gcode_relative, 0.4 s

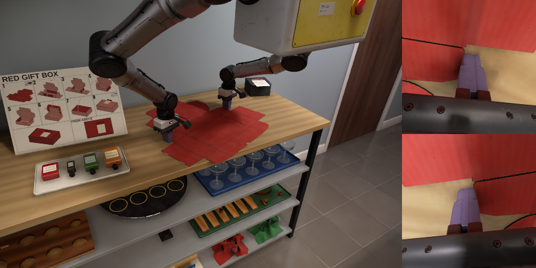R 534 -202 12, 0 1 -100, -30 95 1, 0. L 408 197 12, 0 0 -100, -30 95 0, 0. Base. Camera -481 600 622, 72 -46 -52, -53 -85 2

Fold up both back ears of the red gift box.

T1 G91 G1 X0.1 Y-1.3 Z4.7 A8.3 B0.8 C-0.1 S1.2
T2 G91 G1 X-0.7 Y0.5 Z4.7 A-7.5 B-4.1 C0.4 S0.5
